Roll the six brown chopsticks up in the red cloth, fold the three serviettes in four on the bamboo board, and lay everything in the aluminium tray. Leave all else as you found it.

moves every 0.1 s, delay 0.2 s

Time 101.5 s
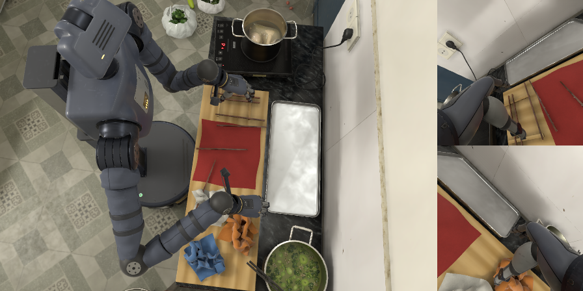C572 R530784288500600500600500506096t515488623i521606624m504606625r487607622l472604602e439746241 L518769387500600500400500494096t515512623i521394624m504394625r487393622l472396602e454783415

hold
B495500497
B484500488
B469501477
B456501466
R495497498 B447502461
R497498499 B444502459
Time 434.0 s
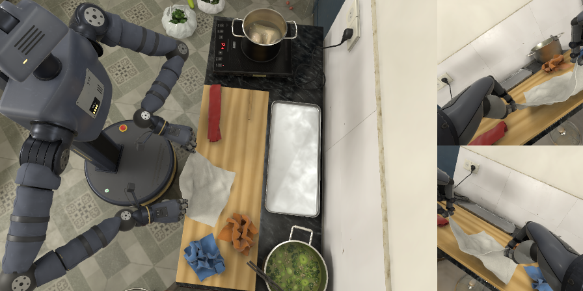C572 R471781290544585529588453503000t514540625i517551626m506545563r489543556l478542551e371717230 L477780339540589477414545522000t515460625i517449625m506455562r490457556l478458551e461757432

R505477505502502511500 L506477507502498512500
R505476505502502511500 L506476508502498512500
R505476505501502512500 L506475508502497512500
R505476506501502512500 L506475507502497512500e509486495
R505476506502502512500 L506476507502498512500
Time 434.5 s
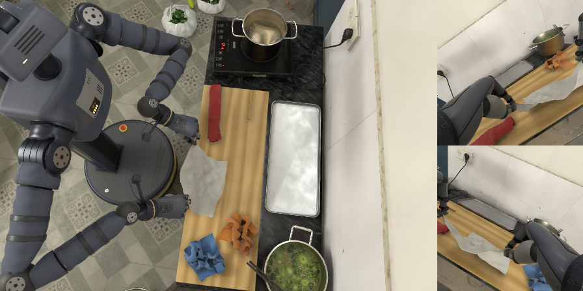C572 R473768292528591529596471497000t514540625i517551626m506545563r489543556l478542551e374714230 L479768343521596482405525519000t515460625i517449626m506455562r490457556l478458551e465752432

R505476505502502512500 L506475508502498512500e510483496
R506476505501502512500 L506475508502498513500e513476498
R506475505501502511500 L506475508502497513500e514472500
R506475505501502511500 L506476509502497512500e512471502
R506476505501502512500 L506476508502498512500e510472502
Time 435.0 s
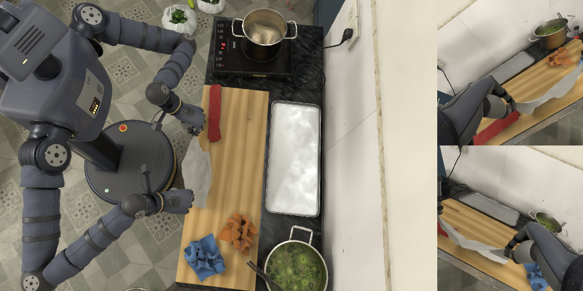C572 R475755295509595531600493493000t514540625i517551626m506545563r489543556l478542551e385724231 L481754347499599485401502516000t515459625i517449626m506455562r490457556l478458551e470743430

R505479505501502511500 L506479507502498511500e508475502
R503484504501502508500 L504484506501498508500e506480503
R502490502500501504500 L502490504501499505500e504486504
R500496500500500502500 Le501495500
hold
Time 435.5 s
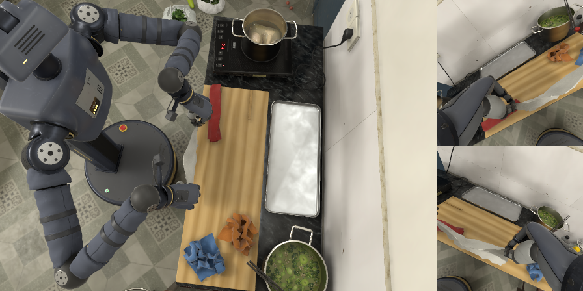C572 R477743297492594533599512490000t514540625i517551626m506545563r489543556l478542551e402729235 L483743351480597488402481511000t515459625i517449626m506455562r490457556l478458551e475729431

hold
hold
L500500500
R500500501
hold
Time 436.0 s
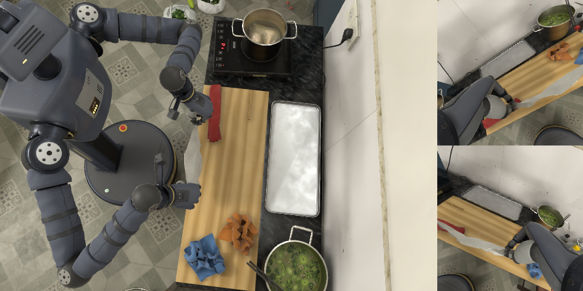C572 R477742297490594533598514490000t514540625i517551626m506545563r489543556l478542551e403729235 L483742352478597489403479511000t515459625i517448626m506455562r490457556l478458551e475728431

hold
hold
hold
hold
hold
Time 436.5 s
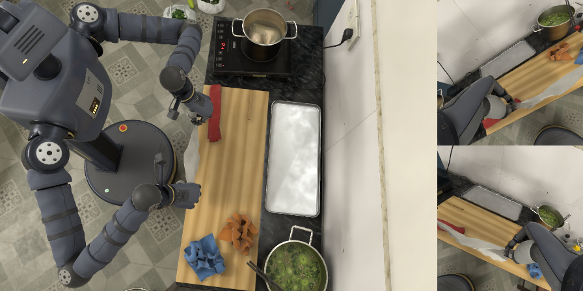C572 R477742298490594533598514490000t514540625i517551626m506545563r489543556l478542551e403729236 L483742352478597489403479511000t515459625i517448626m506455562r490457556l478458551e476728431

hold
hold
hold
hold
hold
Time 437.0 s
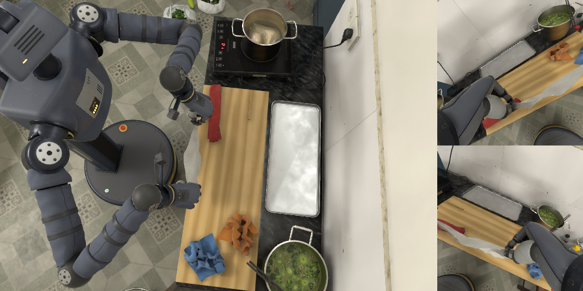C572 R477742298490594533598514490000t514540625i517551626m506545563r489543556l478542551e403729236 L483742352478597489403479511000t515459625i517448626m506455562r490457556l478458551e476728431

hold
B502500500
B511500500
B526500500
B538500503
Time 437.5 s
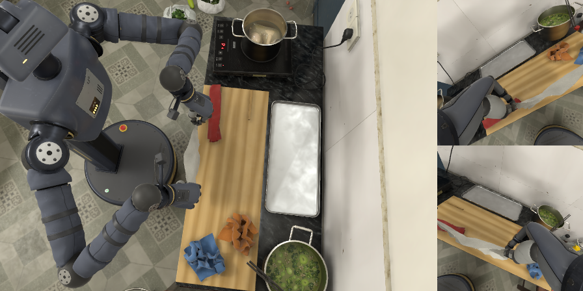C572 R477742297490594533598514490000t514540625i517551626m506545563r489543556l478542551e403729235 L483742352478597489403479511000t515459625i517448626m506455562r490457556l478458551e476728431

B539500506
B530501505
B514501504
hold
hold
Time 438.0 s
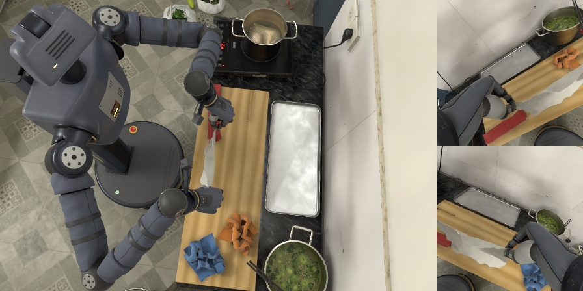C572 R494743294490594533598515489000t514540625i517551626m506545563r489543556l478542551e420729233 L500743348478597489403479511000t515459625i517448626m506455562r490457556l478458551e492728428

hold
hold
hold
hold
hold
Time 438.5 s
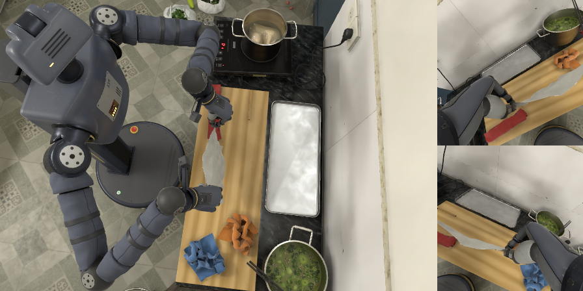C572 R494742295490594533599514490000t514540625i517551626m506545563r489543556l478542551e421729233 L500742349479597489403480511000t515459625i517448626m506455562r490457556l478458551e493728429

hold
hold
B500500500
hold
hold
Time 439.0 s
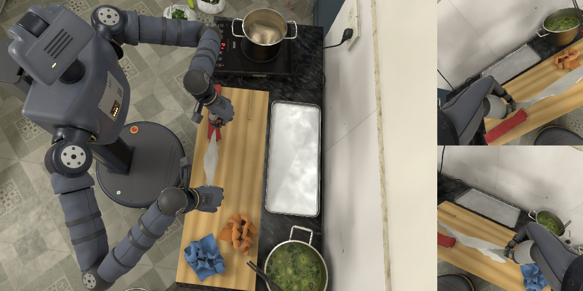C572 R494742295490594533598514490000t514540625i517551626m506545563r489543556l478542551e420729233 L500742349478597489403479511000t515459625i517448626m506455562r490457556l478458551e493728429

hold
hold
hold
hold
hold
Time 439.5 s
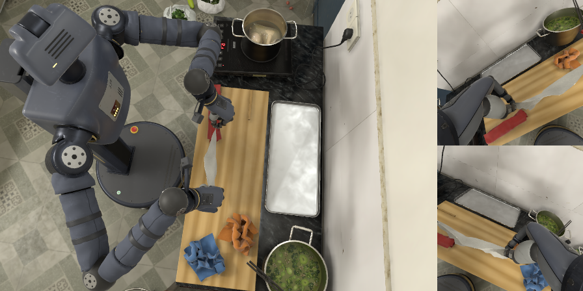C572 R495742295490594533598514490000t514540625i517551626m506545563r489543556l478542551e420729233 L500742349478597489403479511000t515459625i517448626m506455562r490457556l478458551e493728429

hold
hold
hold
hold
hold
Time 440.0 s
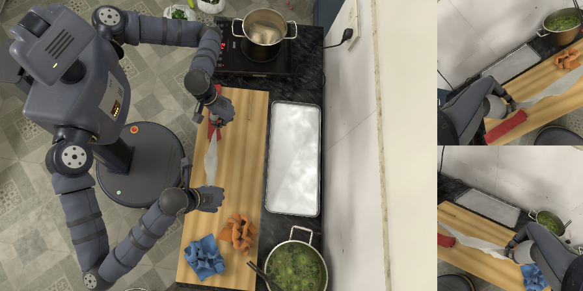C572 R495742295490594533598514490000t514540625i517551626m506545563r489543556l478542551e420729233 L500742349478597489403479511000t515459625i517448626m506455562r490457556l478458551e493728429

hold
hold
hold
hold
hold
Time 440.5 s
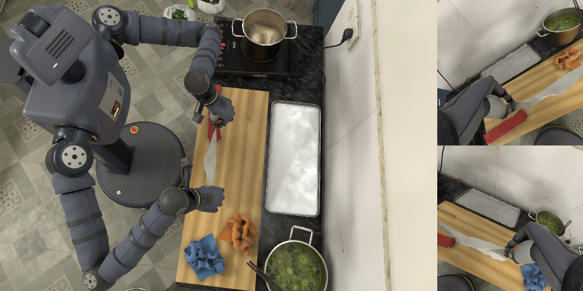C572 R495742295490594533598514490000t514540625i517551626m506545563r489543556l478542551e420729233 L501742349478597489403479511000t515459625i517448626m506455562r490457556l478458551e493728429

hold
hold
hold
hold
hold
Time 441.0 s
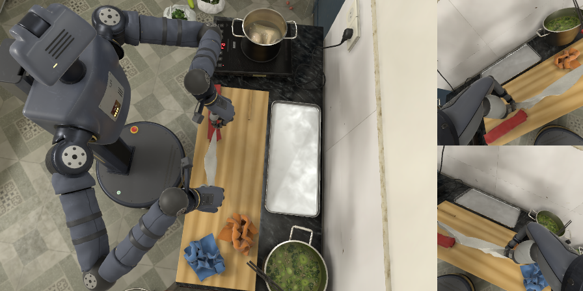C572 R495742295490594533598514490000t514540625i517551626m506545563r489543556l478542551e420729233 L501742349478597489403479511000t515459625i517448626m506455562r490457556l478458551e493728429

hold
hold
hold
hold
hold
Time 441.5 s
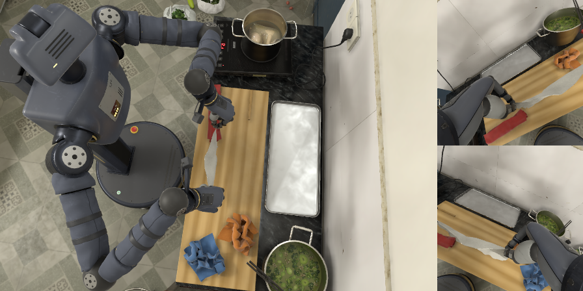C572 R495742295490594533598514490000t514540625i517551626m506545563r489543556l478542551e420729233 L501742349478597489403479511000t515459625i517448626m506455562r490457556l478458551e493728429

hold
hold
hold
hold
hold
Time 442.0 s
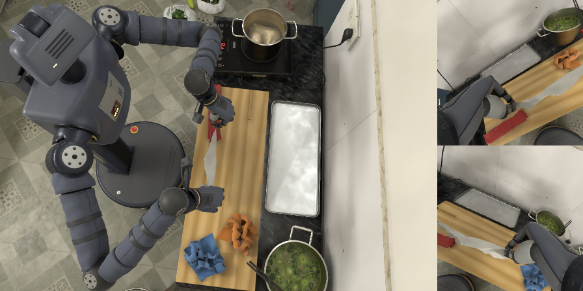C572 R495742295490594533598514490000t514540625i517551626m506545563r489543556l478542551e420729233 L501742349478597489403479511000t515459625i517448626m506455562r490457556l478458551e493728429

hold
hold
hold
R503500502500497500500 L498500502500498501500
R507500504499494499500 L495500504500495502500e501493503
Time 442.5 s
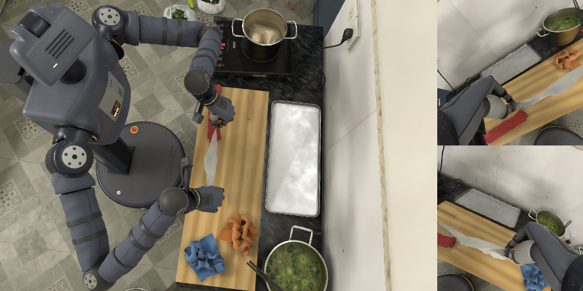C572 R495742295490594533598514490000t514540625i517551626m506545563r489543556l478542551e420729233 L501742349478597489403479511000t515459625i517448626m506455562r490457556l478458551e493728429

R511499506499490499500 L493500506501493504500e502489505
R514498508499488499500 L491499508501491505500e503484506
R515499509499487498500 L490500508501490505500e503484507
R515499508498486498500 L490499508501490505500e502485506
R515499508498486498500 L490499508501490505500e501487504
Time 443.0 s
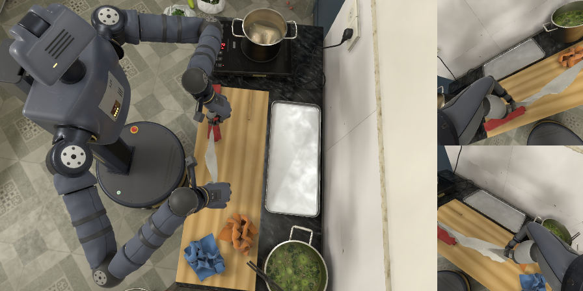C572 R500742298486594530599513505000t514540625i517551626m506545563r489543556l478542551e426731235 L497742352474596487404474499000t515459625i516448626m506455562r490457556l478458551e493724430

R515499509499487498500 L490500508501490505500e501485506
R515500511499487499500 L490500507501490505500e501484505
R515499513499486498500 L490499506500489505500e501485506
R515499515500486498500 L490500505500489505500e501486506
R514500515500487498500 L491500504500490505500e500484504
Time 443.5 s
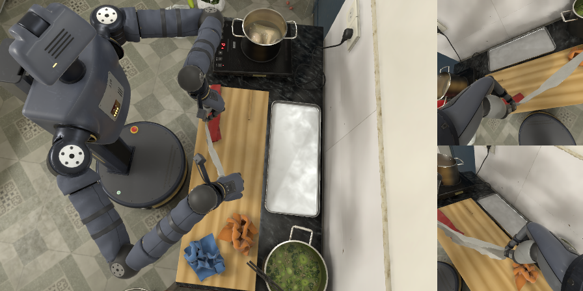C572 R508742302482596523595510530000t514540625i517551626m506545563r489543556l478542551e436732241 L491742355469593482408465480000t515459625i516448626m506455562r490457556l478458551e494716434

R514499515499487498500 L491499503500490505500e500484504
R514499516499487498500 L490500504499490505500e500484506
R514501517500487498500e512502509 L490501504499490505500e499485506
R514499517500486498500e519498516 L491500504500489505500e500483505
R513500517499486498500 L491500502500490504500e499484505
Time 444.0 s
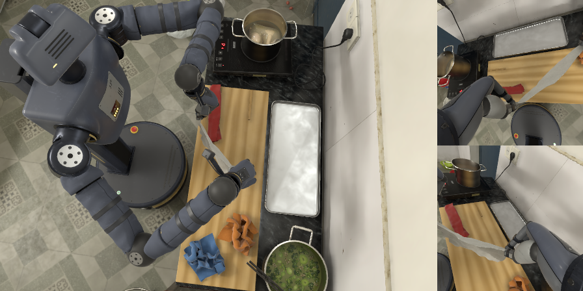C572 R516742311480596517584508553000t513540625i517551625m506545563r489543556l478542551e447733249 L486742357465590475417457463000t515459625i516448626m506455562r490457556l478458551e494708437

R512500519500487498500 L492501500499490504500e498483503
R511501520500487498500 L493501500499490504500e498484503
R510501520500486498500 L494501500499490504500e498485503
R510501520500486498500 L494501500499490504500e498486503
R510501520500487498500 L494501500499490505500e498490501
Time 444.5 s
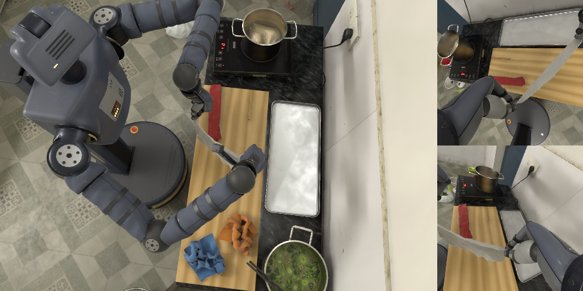C572 R522742321480597512568506573000t513541625i517551625m506545563r489543556l478542551e457732258 L481742358464587467430451449000t516459625i516448626m506455562r490457556l478458551e493699439

R510500520500487498500 L494501499499490504500e500499502
R509501520501487498500 L495501498499490503500e501503500
R508502521501487498500 L495502497498490503500e500501499
R507502521501486498500 L496503496498490503500e500501498
R506502520501486498500 L497503496499490503500e501502498
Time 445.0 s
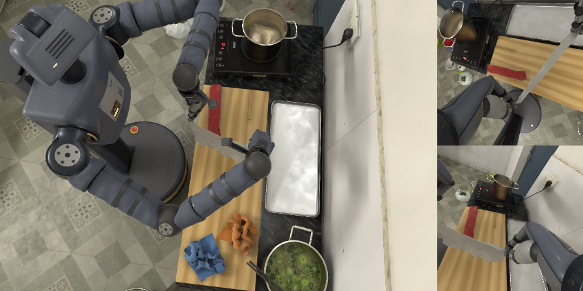C572 R528743331480598507547503588000t513541625i517551625m506545563r489543556l478542551e466729269 L478743357465584458444445438000t516459625i516448626m506455562r490457556l478458551e493695439

R505502520501487498500 L498502496499491503500e501503497
R505503520501487498500 L498503496498491502500
R505503520500487498500 L497503496498491502500
R504501516500489499500 L497502497499492502500
R503501512501492499500 L498501498499494501500
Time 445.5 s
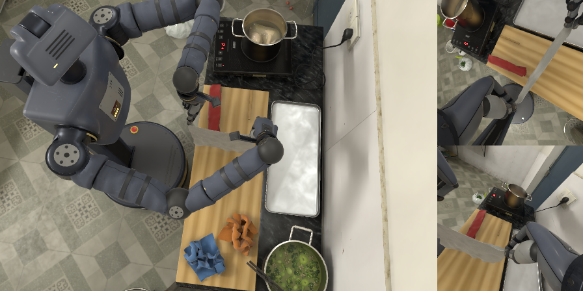C572 R531744342482598504523500597000t512541625i517550625m506545563r489543556l478542551e472727281 L477744354470581449459441430000t516459625i516448626m506455562r490457556l478458551e493696438

hold
R500500501500499500500
hold
hold
hold
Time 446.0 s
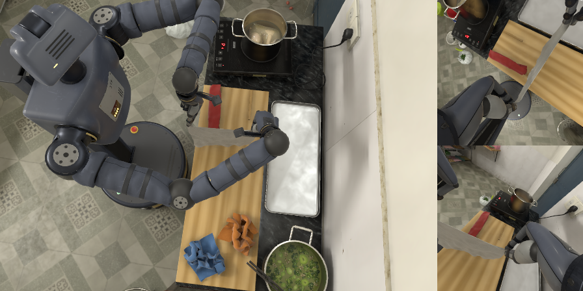C572 R532745346482598503514500599000t512541625i517550625m506545563r489543556l478542551e475725287 L477745353472580447465440428000t516459625i516448626m506455562r490457556l478458551e493697438

hold
R500500500
hold
hold
hold
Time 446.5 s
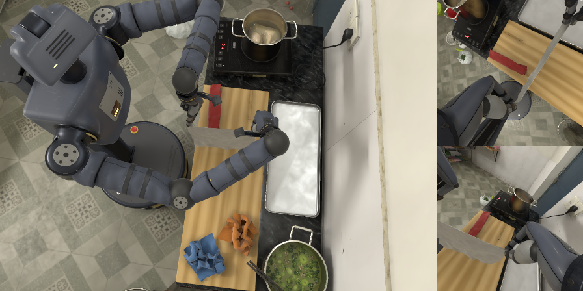C572 R532745346483598503514500599000t512541625i517550625m506545563r489543556l478542551e475725287 L477745353472580447465440428000t516459625i516448626m506455562r490457556l478458551e493697438

hold
hold
hold
hold
hold
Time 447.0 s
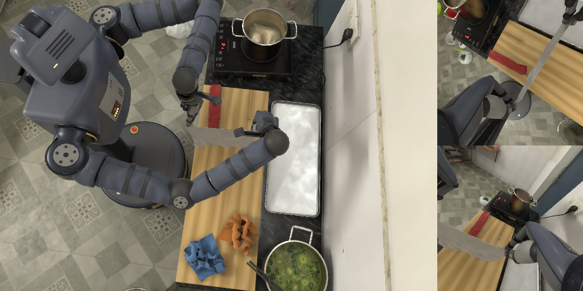C572 R532745347482598503514500599000t512541625i517550625m506545563r489543556l478542551e475725287 L477745353472580447465440428000t516459625i516448626m506455562r490457556l478458551e493697438

hold
hold
hold
hold
hold
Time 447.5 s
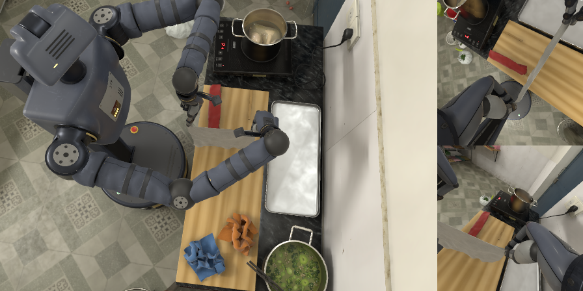C572 R532745347482598503514500599000t512541625i517550625m506545563r489543556l478542551e475725288 L477745353472580447465440428000t516459625i516448626m506455562r490457556l478458551e493697438

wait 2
R498503498 L498504498500501501500
R496507495 L496507495500503501500
R495510491 L495510490500505500500
R494512487 L494512487500507500500
R495512484 L495513485500507501500
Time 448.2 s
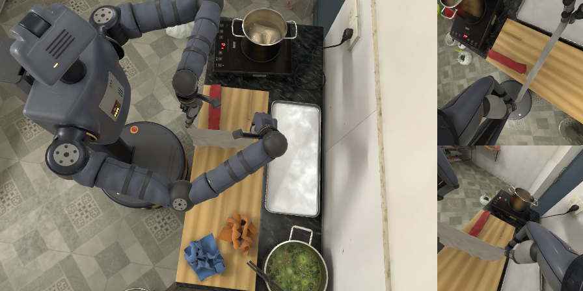C572 R531747345483598502514500599000t512541625i517550625m506545563r489543556l478542551e474726286 L476747352470580447463440430000t516459625i516448626m506455562r490457556l478458551e494698437

R497511483 L497512483499506501500
R498511483 L498511482499506501500
R498511483 L498511483500506501500
R498511483 L498511482500506501500
R498511483 L498511482500506500500
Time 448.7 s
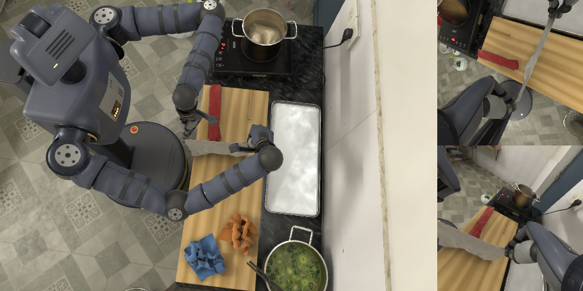C572 R529753337483598503514500599000t512541625i517550625m506545563r489543556l478542551e471731280 L474753343463579451456438435000t516459625i516448626m506455562r490457556l478458551e495702428

R498511483 L498511483500505500500
R498512483 L498512483500505500500
R499512484 L498513484500504500500
R499513484 L498513484
R498514485 L498514484499501500500
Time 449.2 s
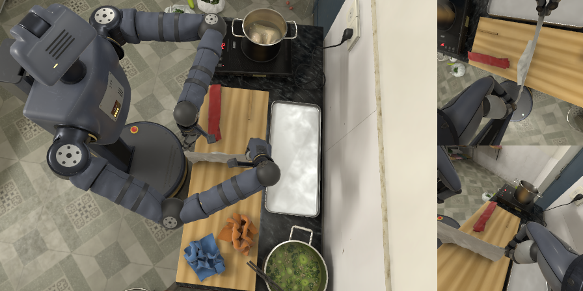C572 R528759327483598503514500599000t512541625i517550625m506545563r489543556l478542551e467735274 L473760334457579456449439439000t516459625i516448626m506455562r490457556l478458551e496706419

R498514485 L498515485
R499515486 L498515486
R499515485 L498514486
R499514485 L498514485
R498514485 L497515485
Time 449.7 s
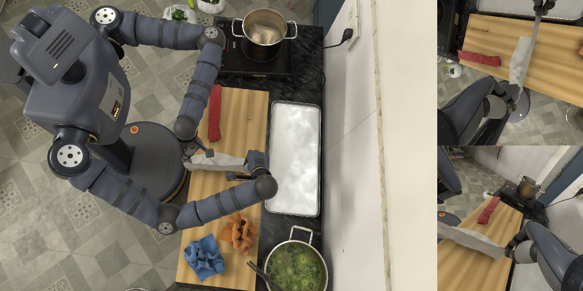C572 R527766320482598503514500599000t512541625i517550625m506545563r489543556l478542551e463738271 L472767326457579456449438441000t516459625i516448626m506455562r490457556l478458551e495710410

R498514485e493502492 L498515486
R499514485 L498514485
R499514486 L498514485e495513485
R498515486 L498515486e494521487
R498515485 L498515486e492526486
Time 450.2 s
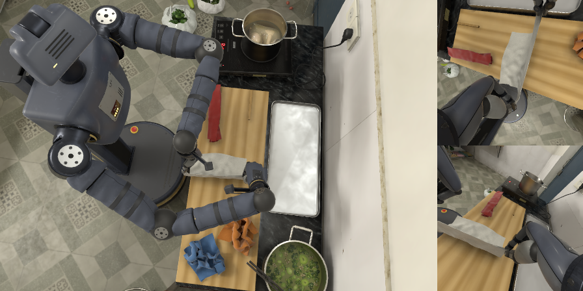C572 R526775311482598503514500599000t512541625i517550625m506545563r489543556l478542551e460740267 L471775317457579456449438441000t516459625i516448626m506455562r490457556l478458551e493715402

R499514486 L498514486e492523488
R499511489 L498511488e493516489
R499508492 L499508492
L499504496
R500501499
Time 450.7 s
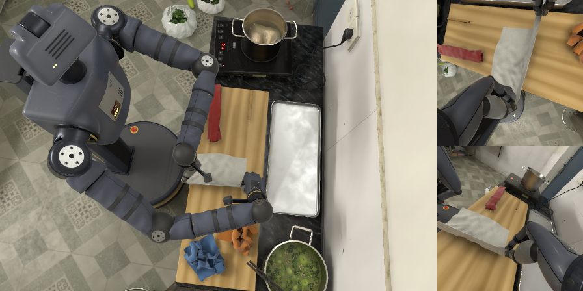C572 R525782304482598503514500599000t512541625i517550625m506545563r489543556l478542551e457742265 L470783310457578456449438441000t516459625i516448626m506455562r490457556l478458551e490726396

hold
hold
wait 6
R501500504 L500501504
R502501508 L501502508500499499500
R502502513 L501503513500497499500
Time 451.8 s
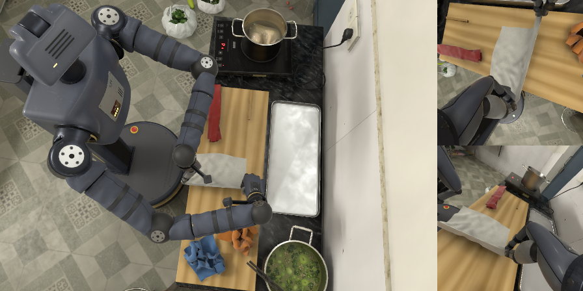C572 R525783303482598503514500599000t512541625i517550625m506545563r489543556l478542551e457742265 L470783310457578455449438441000t516459625i516448626m506455562r490457556l478458551e489726395

R503503516 L502503517501496499500
R503504518 L502504518501496499500e502508516
R502505517 L502505517500497499500e500515517
R502507517 L501506517500496499500e500513516
R502507517 L501507517501496499500e501507515
